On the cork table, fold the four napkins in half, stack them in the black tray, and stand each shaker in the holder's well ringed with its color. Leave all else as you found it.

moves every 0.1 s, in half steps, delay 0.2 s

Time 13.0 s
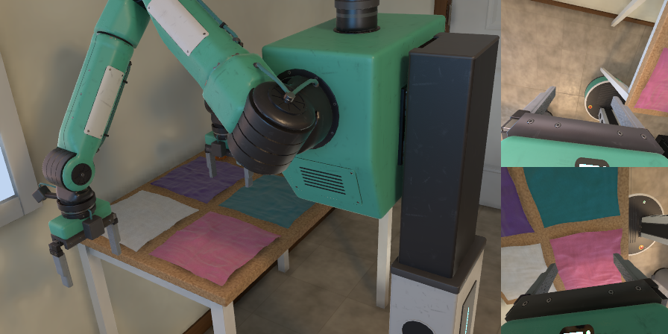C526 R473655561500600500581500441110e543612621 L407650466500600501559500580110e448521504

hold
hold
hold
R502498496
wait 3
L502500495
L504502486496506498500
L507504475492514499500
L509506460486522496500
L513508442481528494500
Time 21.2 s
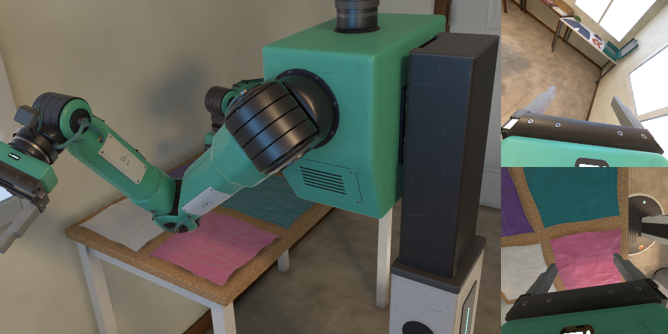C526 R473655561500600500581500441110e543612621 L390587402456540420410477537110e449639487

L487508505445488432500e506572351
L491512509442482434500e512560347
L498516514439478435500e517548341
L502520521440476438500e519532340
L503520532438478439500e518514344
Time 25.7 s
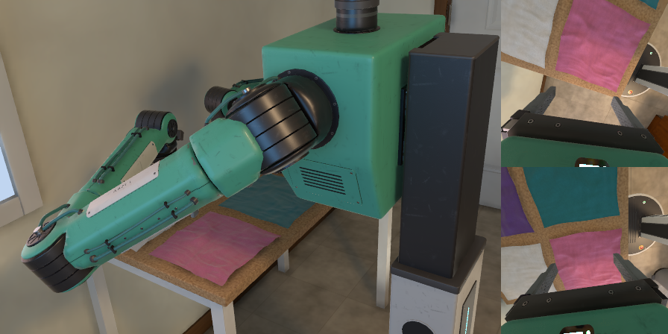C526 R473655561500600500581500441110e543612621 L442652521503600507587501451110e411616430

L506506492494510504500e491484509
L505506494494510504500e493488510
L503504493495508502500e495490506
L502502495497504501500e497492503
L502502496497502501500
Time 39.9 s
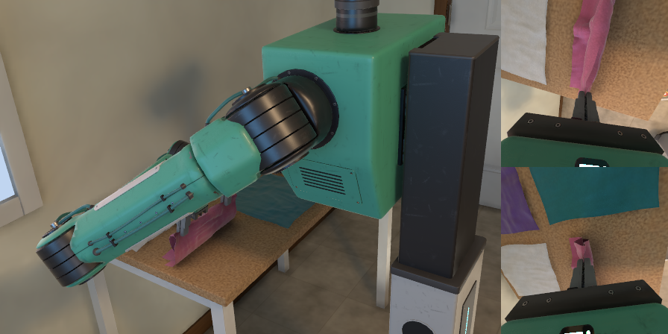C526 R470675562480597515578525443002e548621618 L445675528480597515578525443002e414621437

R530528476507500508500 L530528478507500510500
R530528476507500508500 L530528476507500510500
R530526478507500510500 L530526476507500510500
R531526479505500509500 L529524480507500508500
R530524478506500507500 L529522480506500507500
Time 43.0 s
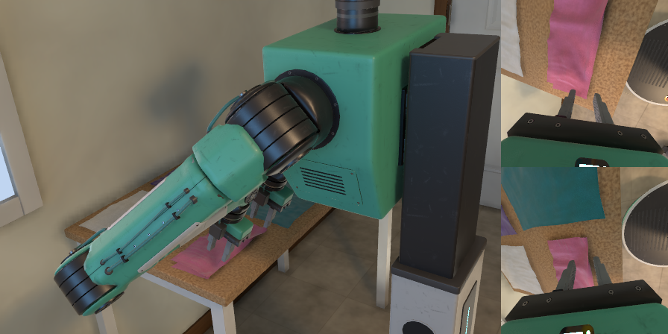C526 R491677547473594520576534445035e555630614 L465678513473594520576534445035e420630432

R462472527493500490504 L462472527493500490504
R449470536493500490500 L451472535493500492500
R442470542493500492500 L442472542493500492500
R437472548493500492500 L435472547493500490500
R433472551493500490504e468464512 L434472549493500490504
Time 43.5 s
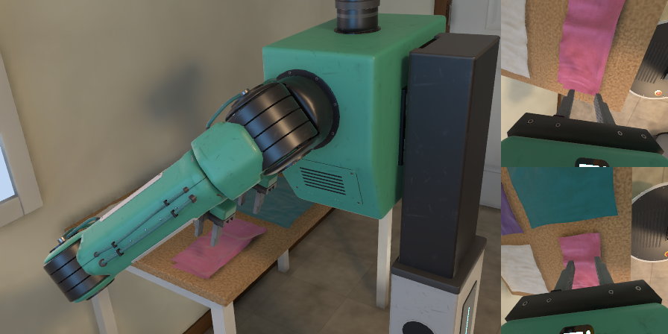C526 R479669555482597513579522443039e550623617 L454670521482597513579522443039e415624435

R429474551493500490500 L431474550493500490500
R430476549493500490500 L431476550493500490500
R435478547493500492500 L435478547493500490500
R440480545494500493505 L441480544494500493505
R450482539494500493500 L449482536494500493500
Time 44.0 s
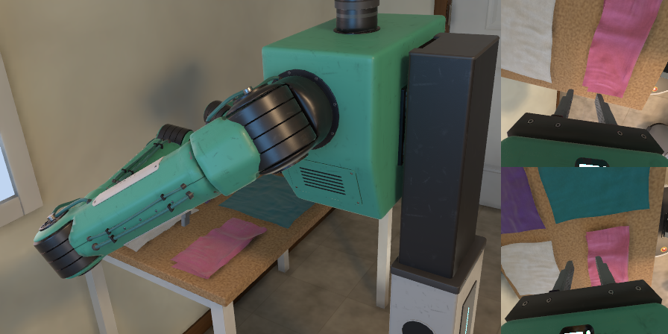C526 R462663568490599507581512442043e541615619 L437664533490599507580512442043e411616443

R457484531493500490500 L456484530493500490500
R470488522493500490500 L470490522493500490500
R482494511494500493500 L483494512494500493500
R493496506497500497500 L494496504497500497500
hold
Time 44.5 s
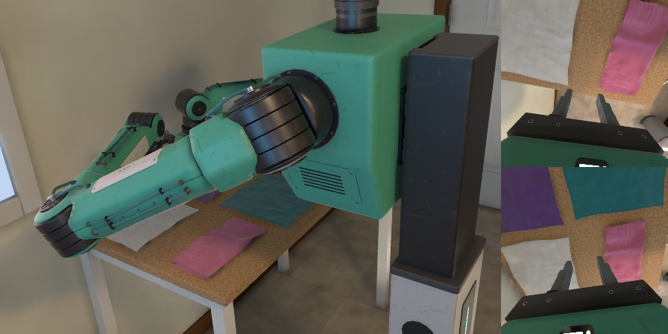C526 R450660576499600501581501442048e533612617 L425660542499600501581501441048e410613450

R503496497500500500500
hold
R500500500 L500500500
R493504506 L493502506
R483506512 L483506512
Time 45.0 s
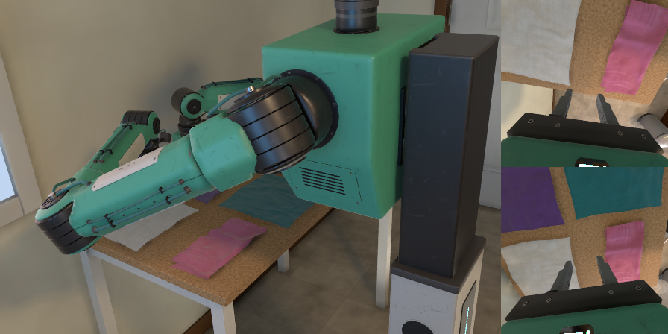C526 R449659577500600500581500441048e533612617 L424660543500600500581500441048e410613450

R467512525 L468512523
R454520534 L454520534e503492532
R444526543 L443526544500500500500
R437530546500500500497 L437528548500500500497
R434534549502500501497 L434534549
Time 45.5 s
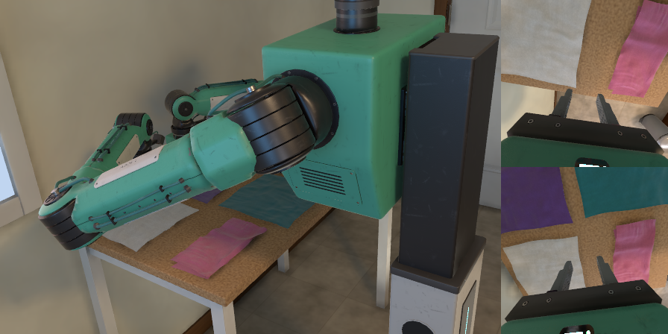C526 R441663583500600500581500442048e527611614 L416664549500600500581500441048e411611457

R433536551 L433536551
R437536546 L437538548
R444538543 L444538543
R456538535 L454538534
R466538526 L464538526
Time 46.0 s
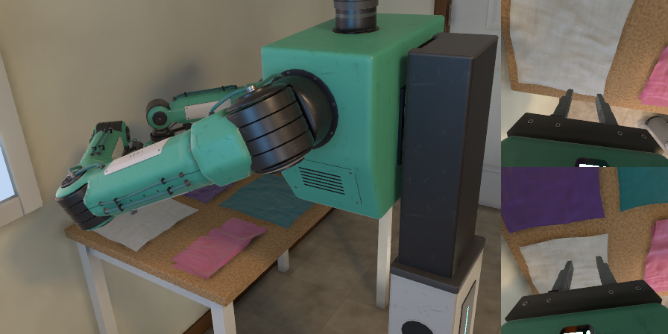C526 R423673596501600500581499442045e514611605 L398674562501600500581499441045e416611472

R477542516 L477542516500500500500
R487544509 L487544509
R493544506 L493542506
R497538503 L497538503
R499528502 L497528501
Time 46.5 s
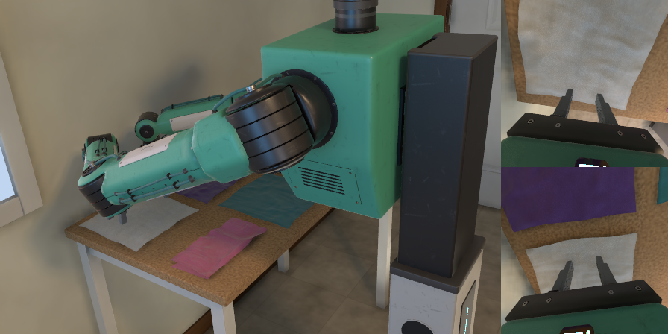C526 R416685602500600500581500442045e507613596 L391686568501600500581499441045e422613482

R501518498 L501518498
R503512499 L503512499
R503510499 L503512497
R503506499 L503508499
R503504497 L501504498
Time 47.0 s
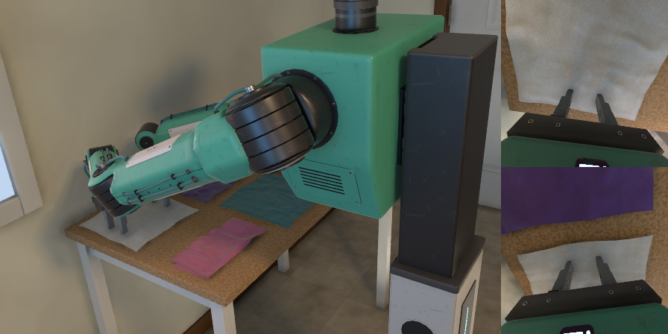C526 R415692602500600500581500442045e506615593 L390692569500600500581500441045e425615484

R503504499500500500497 L502504496500500500497
R503504499498500499496 L502504496500500500509
hold
R503504497500500500503 L501504498
hold
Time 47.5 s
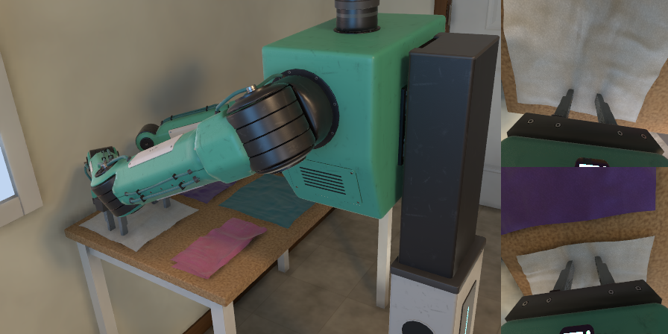C526 R415692602500600500581500442041e505615593 L390693568501600500581500441043e425615484

hold
hold
R503504499500500500496 L501504498499500502496
R503504499500500500492 L501506498500500500492
hold
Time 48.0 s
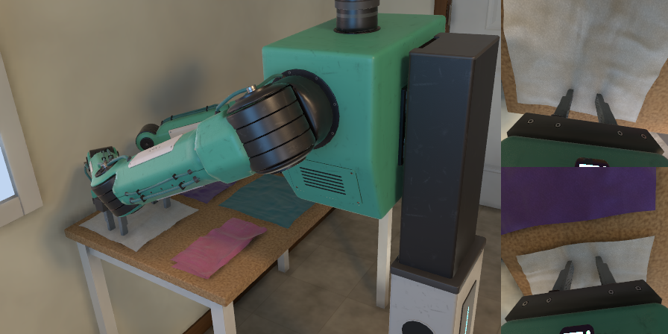C526 R415692602500600500581500442040e505615593 L390693568500600500581500441041e425615484

R503504499500502500495 L501506498500500500495
hold
R503504499500500500500
R503504499500500500495 L502506496497500501495
hold
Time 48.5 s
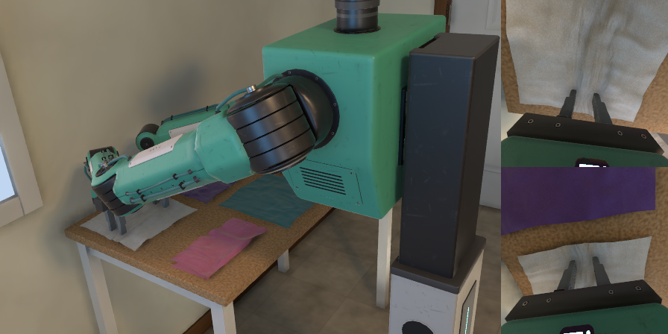C526 R415692602500600500581500441032e505615593 L390693569501600500581500441032e425615485

R503504499500500500495 L503506497500500500494
hold
R503504499500500500494 L503506497500498500495
hold
R503504499500500500495 L502506496498500499495
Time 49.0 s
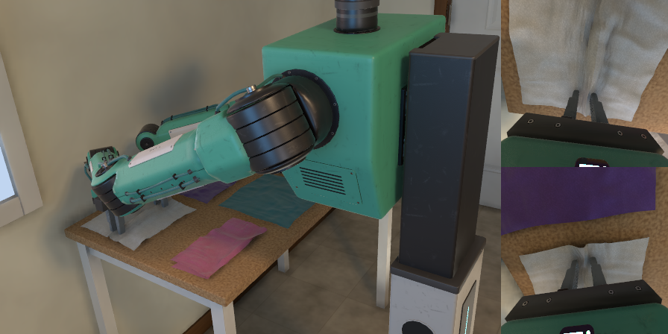C526 R415692602500600500581500441018e505615593 L390693569500600500581500441018e425615485

hold
R503504499500500500495 L502506496500500500494
hold
R503504499500500500497
hold
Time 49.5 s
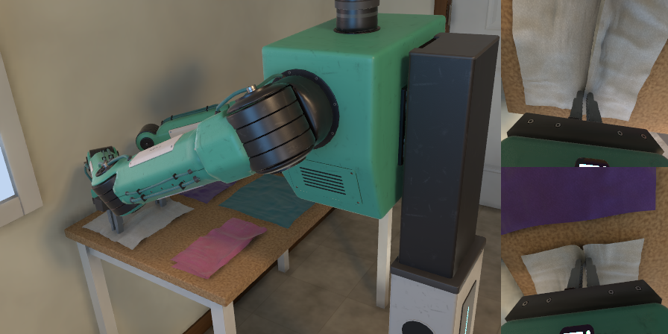C526 R415692602500600500581500441008e505615593 L390693569501600500581500441007e425615485

R503504499500500500506
hold
hold
hold
R503504499501502498495
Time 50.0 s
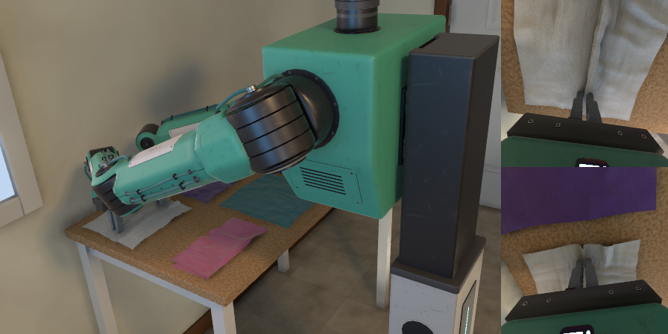C526 R415692602499600500581500442006e505615593 L390693569501600500581500441007e425615485

Re489494491
R503504499500500500500
hold
hold
hold
hold
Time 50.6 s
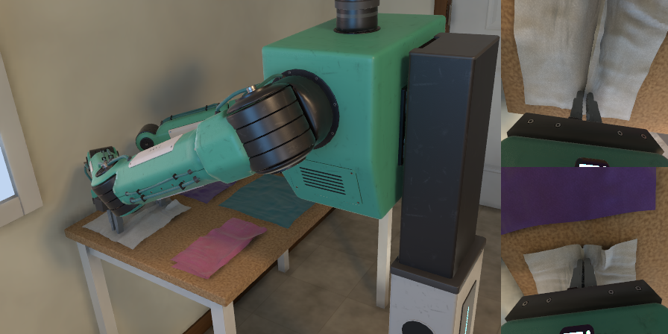C526 R415692602500600500581500441002e505614593 L390693569501600500581500441007e425615485

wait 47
R503502499 L502502496
R503498499 L502498496
R503492499 L502492496499500502495
R503486499 L502486496
R503478499 L503478499
R503472499 L503472499e494484504
R503466499 L501466498e490480502
R501460498 L498462499
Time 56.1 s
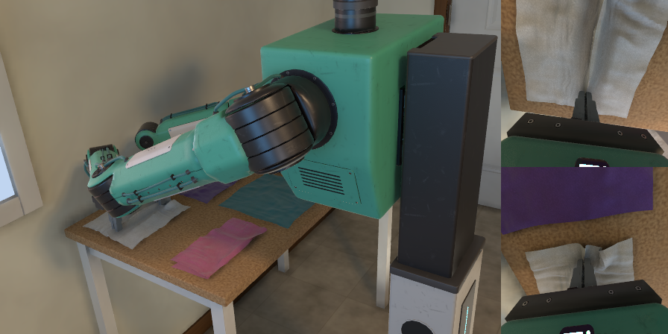C526 R415688602500600500581500441002e506613595 L390689569500600500581500441002e423613483

R500458500 L500458500
R499460502 L500458500
R499460502 L497458501
R497456501 L497456503
R494454504 L496456505
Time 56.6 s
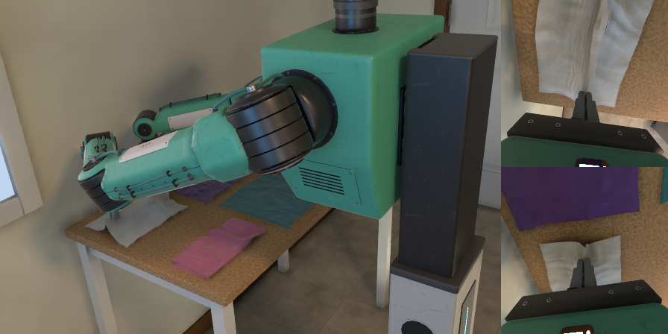C526 R414679603500600500581500441002e507610599 L389680569500600500581500441002e420609481

R493454506 L494454504
R490454507 L491454505
R490458507e481470494 L490458507
R490464507 L490464508
R490470508 L490470508
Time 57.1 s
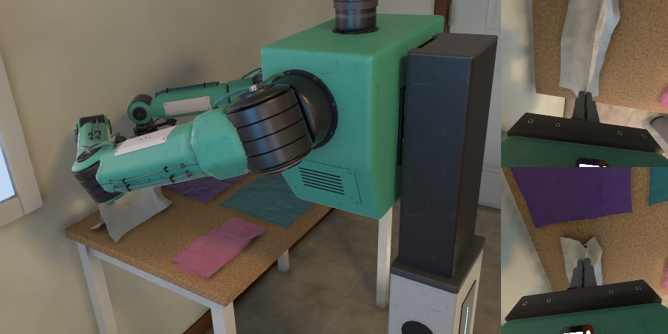C526 R412668604500600500581500441002e505603600 L387669571500600500581500441002e419604483

R488478508 L488478508
R486482511 L485482509
R483484512 L483484512
R483486512 L483486512
R487488509 L487490509
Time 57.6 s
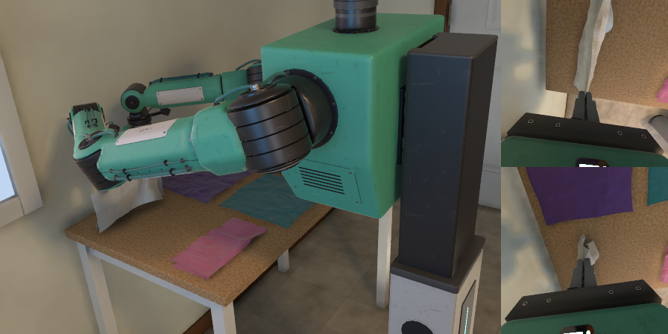C526 R407661608500600500581500441002e500599597 L382662574500600500581500441002e420599488

R493492506 L491492505
hold
hold
hold
hold
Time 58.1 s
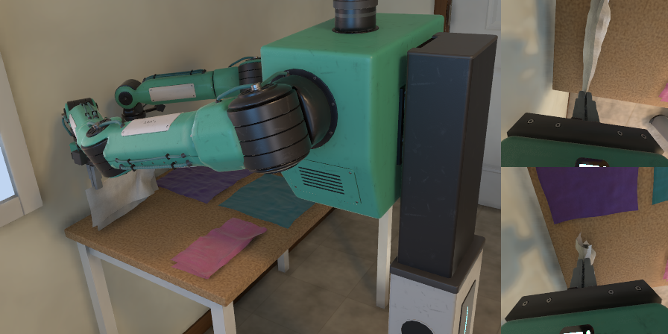C526 R405660610500600500581500441002e497596593 L380661576500600500581500441002e422597492

hold
R505498498 L504496495
hold
hold
hold
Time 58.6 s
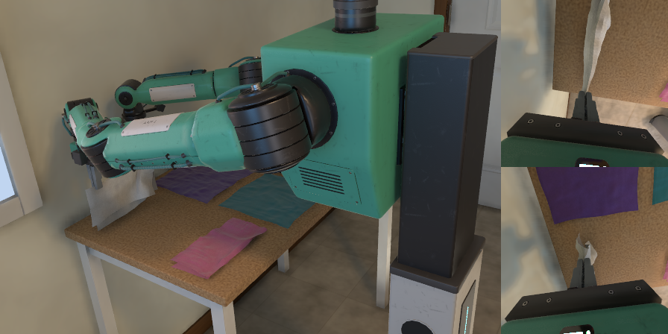C526 R405660610500600500581500441002e497597594 L380661576500600500581500441002e422597492

hold
hold
hold
hold
hold
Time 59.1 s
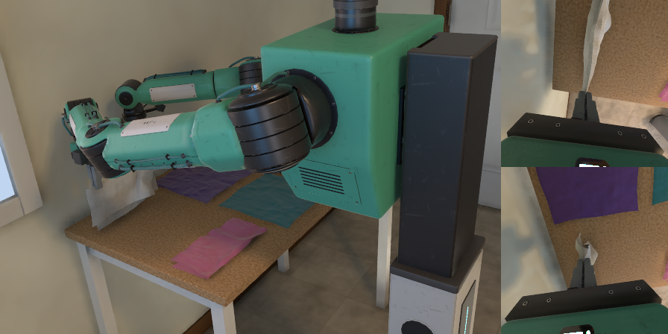C526 R405660610500600500581500441002e497597594 L380661576500600500581500441002e422597492

R505500498501500503500 L503502497502500501500
R506506496503500503500 L504506495503500503500
R508514497505500504500 L505512494504500506500
R509518495504500506500 L507516494504500506500
R510518493504500506500 L508520493505500504500
R511518494504500506500 L510520492505500504500
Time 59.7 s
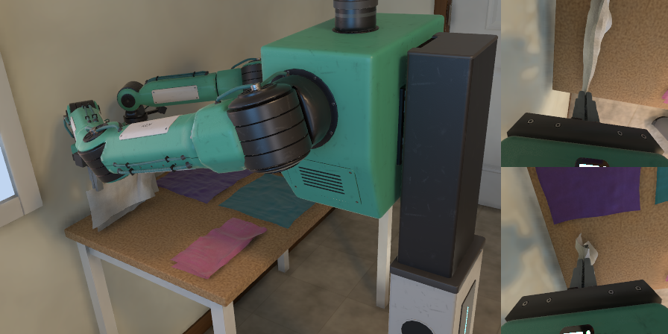C526 R405663609497600502581504441002e500600597 L381663575497600502581504441002e420600488

R513518491504500506500 L513518491506500507500
R516514490504500506500 L517514488505500509500
R522514486506500507500 L521514483506500507500e487514470
R523514482505500509500 L523512482506500507500
R526514481505500509500 L527514479506500507500
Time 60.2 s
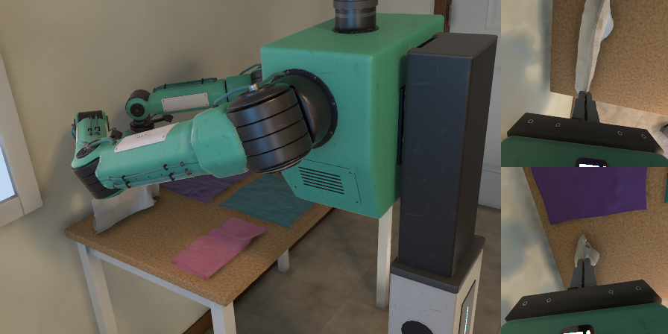C526 R408668607492599506580510442002e507605602 L384668573491599506580511441002e417605480

R529514480506500507500 L529516480506500507500
R530516478506500507500e529514518 L530516478506500507500
R530518478506500507500 L530516478506500507500
R531518479506500507500 L530520478505500509500
R530520478505500509500 L530522478507500510500
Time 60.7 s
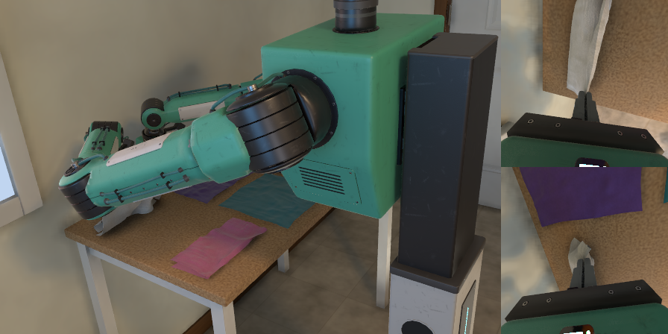C526 R416673602484598512579520443002e517610608 L391673568484598512579520443002e414610469

R530524478507500510500 L530524476507500508500
R532526477507500508500 L532524477507500508500
R533526475506500507500 L533526475505500509500
R532526477505500509500 L532526477505500509500
R532524477507500510500 L530524476507500510500
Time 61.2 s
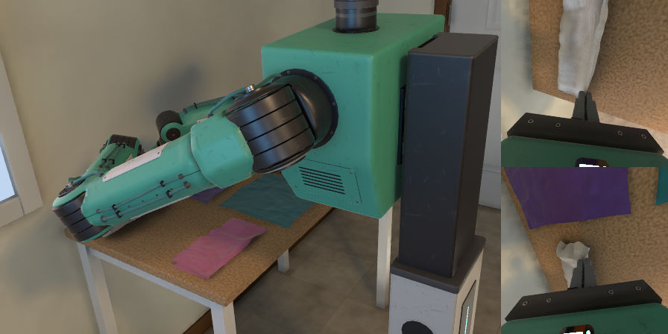C526 R424679596476596517577529444002e526615611 L399680562476596517577529444002e414616459

R531522479507500508500 L530522478507500508500
R530522476506500507500 L530520476506500507500
R530520476504500506500 L532520477504500506500
R531520479505500504500 L532520477502500505500
R529518480505500504500 L529518480504500506500
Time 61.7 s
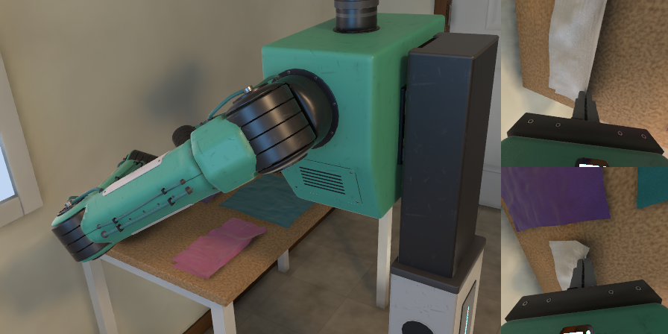C526 R431685590470593522575537445002e534621612 L406686556470593522575537446002e415621452

R523514482504500506500 L523514484505500504500e501508487
R517508488e510504502 L517508488505502504500
R510502493501500503500
L503500497
hold
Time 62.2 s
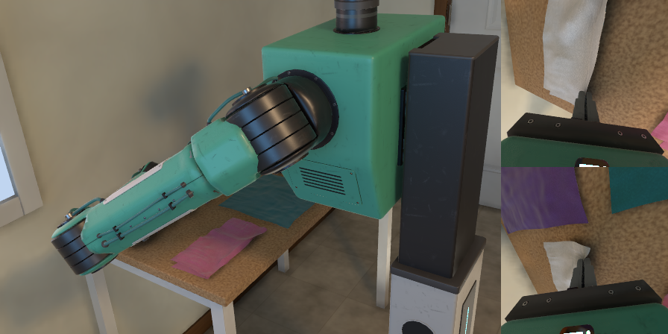C526 R437689586466591524573542446002e538623613 L412690552466591525573542446002e416623448

hold
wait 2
R500498500
L500498500
R500498500
R500498500502500501500 L500498500
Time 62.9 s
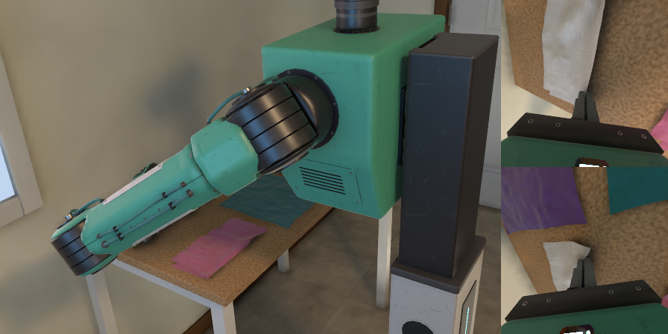C526 R437689586466591524573542447002e538623613 L412690552466591525573542446002e416623448

hold
hold
hold
R503498497500500500510 L503498497500498500510
R503496497500500500514 L503496497500498500514
R506496496 L504496495
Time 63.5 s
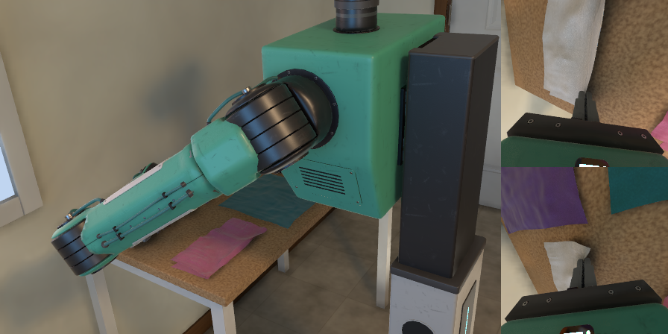C526 R437689586466591525573542447003e538623613 L412690552466591525573542447002e416623448

R506496496500500500505 L506494496499500502505
R507496494 L507496494
R507494494500500500506 L506494496500502500506
R506494496 L506494496
R506492496 L506492496
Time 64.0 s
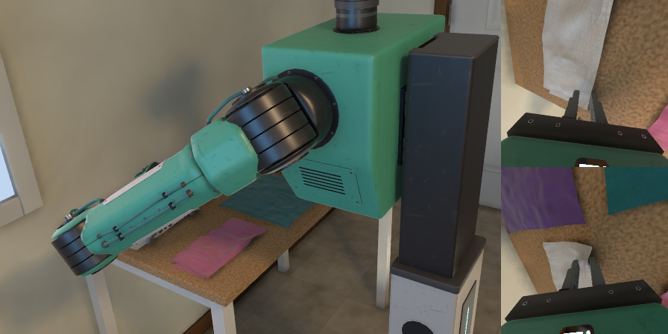C526 R438689585466591525573542447027e539623613 L413689552466591524573542447027e416623447

R507486494499500497500 L507486494499500497500
R508478493495500496504 L508478493496500494504
R508468493494500495500 L510468493496500494500
R509462495496500494500 L510462493496500494500
R509456495496500494500 L509458495494500493500
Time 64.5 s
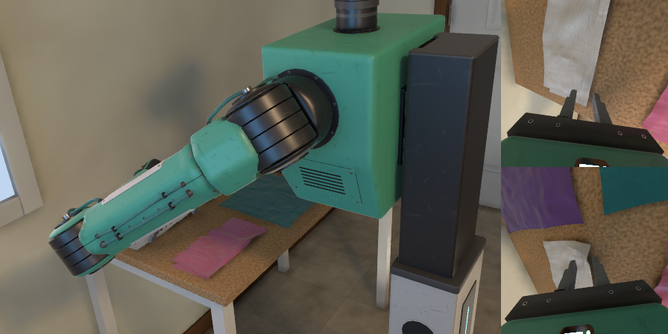C526 R440684584468592522575539446031e539621614 L415685550469592523574539446031e415621447

R507456494494500493505 L509458495494500493505
R507454494491500487500 L507454494492500490500
R508454493488500483503 L508454493488498483503
R508448493487500481500 L510450493487498481500
R509448495487500481500 L510448493487500481500
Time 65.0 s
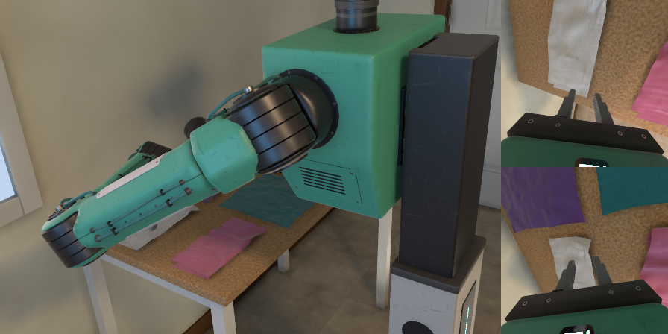C526 R441674583476596517577529444039e537616616 L416675549476595518577530444039e412616448

R507448494487500481500 L509448495486500483500
R507454494487500481505 L507454494484500482505
R507462494487500481500 L507464494485500480500
R507476494486500483500 L507476494487500481500
R504488495492500490500 L506488496
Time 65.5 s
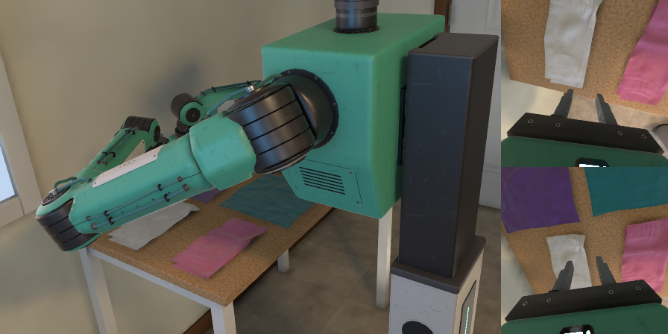C526 R443661582495600504581506441044e531610617 L418661548495600503581506441044e410611453

R503494499497500497500 L503494497497500497500
Re495492502
hold
hold
hold
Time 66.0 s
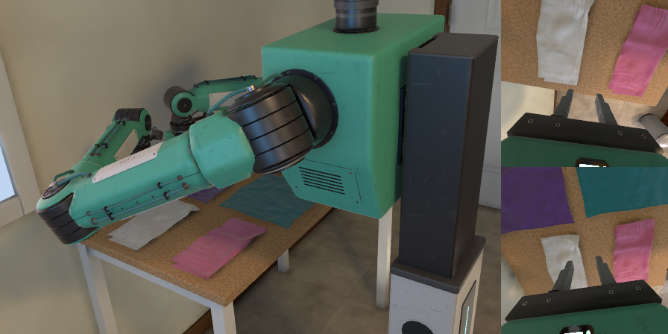C526 R444659582500600500581500441044e530609617 L419660547500600500581500441044e410610454

hold
B500497500
B500489500
B500477500
B500465501
B501454501
